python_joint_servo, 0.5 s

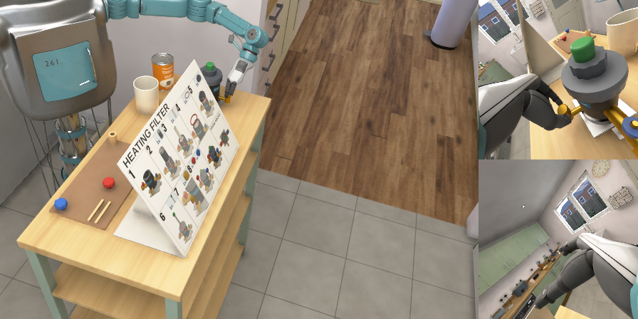R joints 47 71 19 118 -104 67 -82, 415 -378 526, 66 75 -6, 75 -65 14, 96, tips 15 -12 123, 21 106 124, 4 106 125. L joints 78 71 -75 62 123 -82 -60, 443 474 79, -18 -13 -97, -62 79 1, 14, tips 16 -25 125, 16 -65 125, 6 -44 71. Torso joints 455. Base. Camera 1568 -367 1126, -55 45 -70, 57 82 8
right.servo_j([0.824, 1.231, 0.338, 2.051, -1.818, 1.170, -1.423])
right.gripper.move(0.096)
right.move_thumb(0.015, -0.012, 0.123)
right.move_index(0.021, 0.106, 0.124)
right.move_middle(0.004, 0.106, 0.125)
left.servo_j([1.363, 1.242, -1.316, 1.089, 2.151, -1.428, -1.043])
left.gripper.move(0.014)
left.move_thumb(0.016, -0.025, 0.125)
left.move_index(0.016, -0.065, 0.125)
left.move_middle(0.006, -0.044, 0.071)
torso.move(0.455)
base.move(0.000, 0.000, 0.000)

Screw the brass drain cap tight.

right.servo_j([0.826, 1.233, 0.331, 2.050, -1.820, 1.167, -1.422])
left.servo_j([1.274, 1.536, -1.327, 1.610, 1.868, -0.864, -0.148])
left.gripper.move(0.011)
left.move_thumb(0.015, -0.027, 0.124)
left.move_index(0.015, -0.063, 0.125)
left.move_middle(0.006, -0.044, 0.075)
